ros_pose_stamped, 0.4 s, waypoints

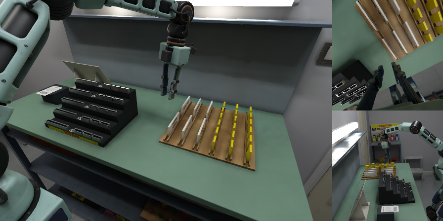R 561 -164 206, -10 11 -99, -34 -94 -7, 30. Base. Camera -7 -391 505, 78 32 -53, 39 -92 1
pose: {position: {x: 0.5613, y: -0.1637, z: 0.2063}, orientation: {x: -0.982, y: 0.172, z: 0.056, w: 0.045}}
gripper: {position: 0.0300}
base: {forward: 0.0000, left: 0.0000, turn_left: 0.000}

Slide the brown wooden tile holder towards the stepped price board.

pose: {position: {x: 0.5285, y: -0.2425, z: 0.1302}, orientation: {x: -1.000, y: 0.016, z: 0.007, w: 0.008}}
base: {forward: -0.0001, left: -0.0001, turn_left: 0.000}
